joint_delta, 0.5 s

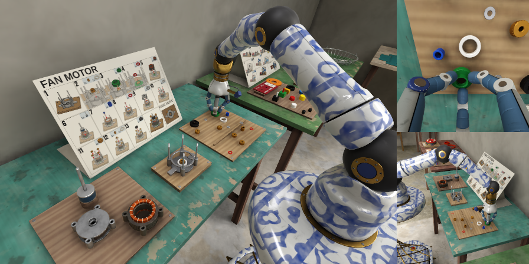R joints 6 59 -20 68 20 56 -98, 625 -165 25, 1 0 -100, 33 94 0, 22, tips 0 -19 147, 14 9 147, -19 11 147. Torso joints 510. Base. Camera 65 449 542, 58 -54 -62, -63 -77 8

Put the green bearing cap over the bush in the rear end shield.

R492478498518495505504485t500510496i489492493m513492494 B500500500
